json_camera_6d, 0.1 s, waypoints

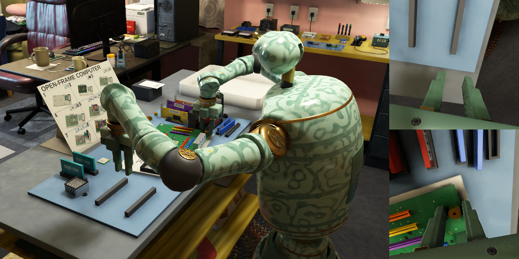R 49 7 1642, -2 90 43, 91 19 -36, 25. L -198 110 1121, -1 90 44, 85 24 -47, 26. Base. Camera 1595, 2 -90 -44
{"right": {"position": [0.049, 0.007, 1.642], "rotation": [0.408, -0.389, 0.826, 0.913, 0.193, -0.360], "gripper": 0.025}, "left": {"position": [-0.198, 0.110, 1.121], "rotation": [0.523, -0.370, 0.768, 0.852, 0.237, -0.466], "gripper": 0.026}, "base": [0.000, 0.000, 0.000]}

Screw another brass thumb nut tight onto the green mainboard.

{"right": {"position": [0.050, 0.008, 1.641], "rotation": [-0.259, -0.425, 0.867, 0.966, -0.098, 0.241], "gripper": 0.026}, "left": {"position": [-0.198, 0.109, 1.120], "rotation": [0.533, -0.369, 0.762, 0.846, 0.239, -0.476], "gripper": 0.026}, "base": [0.000, 0.000, 0.001]}
